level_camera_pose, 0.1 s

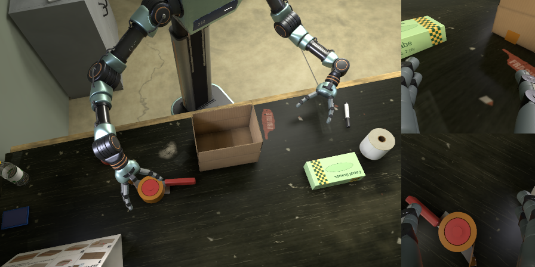R -271 1121 363, 39 83 -40, -72 0 -70, 126, tips 0 -75 146, 12 74 147, -12 74 146. L 445 1232 755, -53 37 -76, -82 -1 57, 126, tips 0 76 145, 12 -74 147, -12 -74 147. Base. Camera 1318, -5 88 47, 100 5 0
R432780341539583460428500430126t500500500i500500500m500500500 L611808439447537424418499557126t500500500i500500500m500500500 B500500500

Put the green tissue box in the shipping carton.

R432780341540583460428501430126t500501500i500500501m500499501 Lm500500501 B478511565
